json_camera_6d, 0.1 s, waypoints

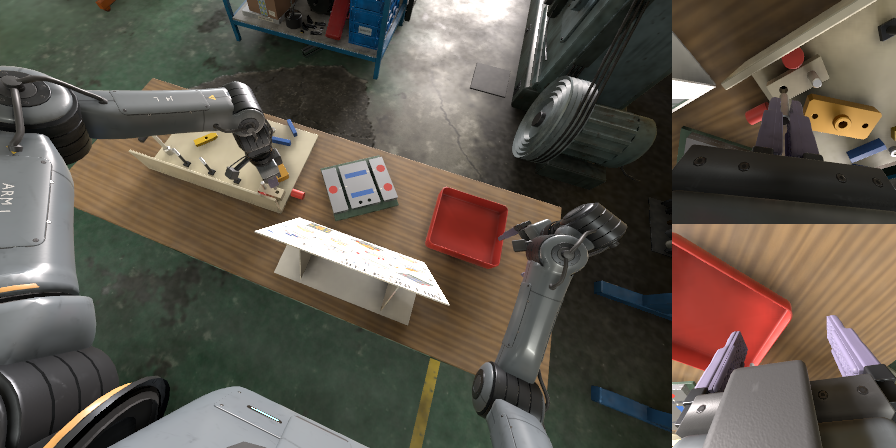R 475 79 667, 0 36 93, 36 87 -34, 94. L -195 -131 776, -1 36 93, -50 -81 31, 10. Base. Camera 776, 0 -36 -93
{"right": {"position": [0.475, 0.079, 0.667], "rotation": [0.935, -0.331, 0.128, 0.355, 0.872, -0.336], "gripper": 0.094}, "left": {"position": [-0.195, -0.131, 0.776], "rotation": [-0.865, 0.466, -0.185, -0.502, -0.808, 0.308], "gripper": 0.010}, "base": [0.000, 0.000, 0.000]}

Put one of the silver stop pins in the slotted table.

{"right": {"position": [0.475, 0.080, 0.667], "rotation": [0.933, -0.338, 0.127, 0.361, 0.869, -0.338], "gripper": 0.094}, "left": {"position": [-0.195, -0.131, 0.776], "rotation": [-0.865, 0.470, -0.177, -0.502, -0.803, 0.320], "gripper": 0.000}, "base": [-0.002, 0.004, -0.022]}
